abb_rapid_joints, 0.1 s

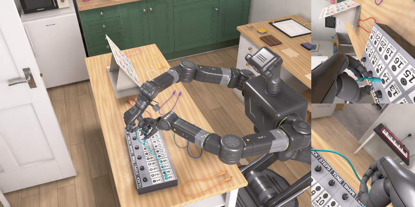R joints 116 20 -92 56 84 -68 29, 717 -120 196, 0 0 -100, 99 17 0, 0, tips 18 41 105, 20 49 106, 7 45 63, -10 43 56, -22 42 51. L joints 104 1 -90 59 92 -41 -49, 664 -152 116, 60 -6 -80, 9 100 0, 15, tips 15 -32 124, 24 -62 125, 6 -62 125, -10 -40 66, -21 -39 60. Torso joints 174. Base. Camera 887 928 1213, -20 -75 -63, -95 31 -6
T_ROB_R: MoveAbsJ [115.9,19.6,-92.5,55.7,83.8,-67.7,28.8], vmax, fine, tool0;
T_ROB_R: g_MoveTo 0.0;
T_ROB_R: Set_thumb [17.9,40.7,105.5];
T_ROB_R: Set_index [19.7,49.2,106.5];
T_ROB_R: Set_middle [6.6,44.7,62.8];
T_ROB_R: Set_ring [-10.4,42.5,56.0];
T_ROB_R: Set_little [-21.7,41.7,50.9];
T_ROB_L: MoveAbsJ [104.2,1.1,-90.3,59.1,91.8,-41.0,-49.3], vmax, fine, tool0;
T_ROB_L: g_MoveTo 14.9;
T_ROB_L: Set_thumb [15.3,-32.0,124.3];
T_ROB_L: Set_index [24.0,-62.0,125.2];
T_ROB_L: Set_middle [6.3,-61.8,125.3];
T_ROB_L: Set_ring [-9.7,-40.0,65.9];
T_ROB_L: Set_little [-20.9,-38.8,59.9];
Set_torso [174.3];
Set_base [0.0,0.0,0.0];

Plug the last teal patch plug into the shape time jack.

T_ROB_R: Set_thumb [20.9,60.6,91.5];
T_ROB_R: Set_index [23.7,31.5,93.2];
T_ROB_R: Set_middle [6.5,44.5,63.4];
T_ROB_R: Set_ring [-10.6,42.8,55.8];
T_ROB_R: Set_little [-20.9,40.9,51.4];
T_ROB_L: MoveAbsJ [102.9,0.1,-90.0,56.8,92.1,-40.6,-51.4], vmax, fine, tool0;
T_ROB_L: g_MoveTo 15.3;
T_ROB_L: Set_thumb [15.2,-31.6,123.8];
T_ROB_L: Set_middle [6.3,-61.9,125.2];
T_ROB_L: Set_ring [-9.8,-40.1,65.6];
T_ROB_L: Set_little [-20.6,-38.7,60.0];
Set_base [-0.1,0.0,0.0];
